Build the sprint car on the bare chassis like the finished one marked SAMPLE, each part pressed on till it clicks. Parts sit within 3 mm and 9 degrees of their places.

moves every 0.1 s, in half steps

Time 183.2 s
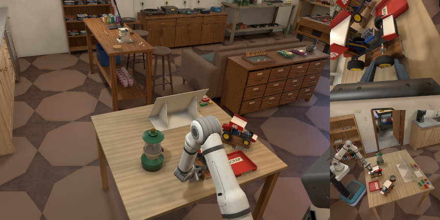C533 R560772513546558568535559427044e546650445

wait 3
R498500500
hold
hold
R500500500
hold
hold
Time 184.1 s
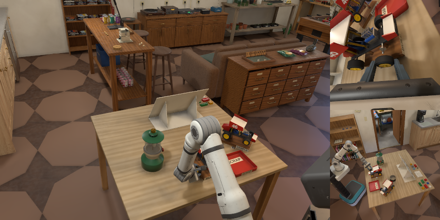C533 R560772513546558568534559427044e546650445

R507498505502500498500
R514498510502502498500
R518498512
R516498510
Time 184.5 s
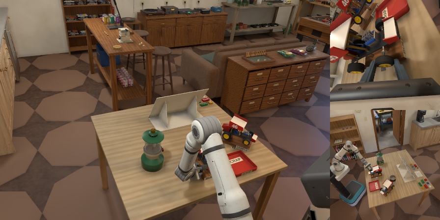C533 R562772514547557568534559427044e547650446

R515500508
R515500508
R515500506
R511500507
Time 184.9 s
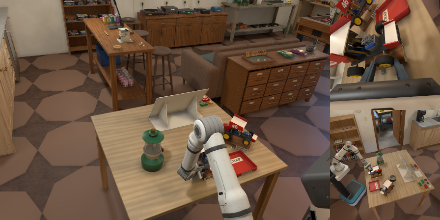C533 R565772516547557568534559427044e549650447

hold
R506500503
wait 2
R513502508502502498500
R518504512
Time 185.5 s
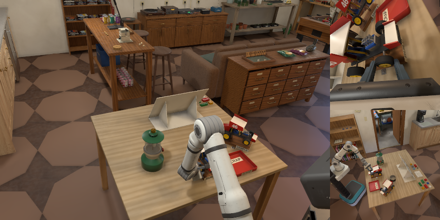C533 R565772516546557568535559427044e550650447

R525506517501504496500
R531508520
R531508522
R527508520
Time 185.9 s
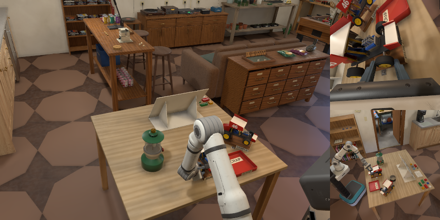C533 R566772516547556568535559427044e550651448

R518506512500502498500
R507502505500500500500
R500502502500500502500
R498500498
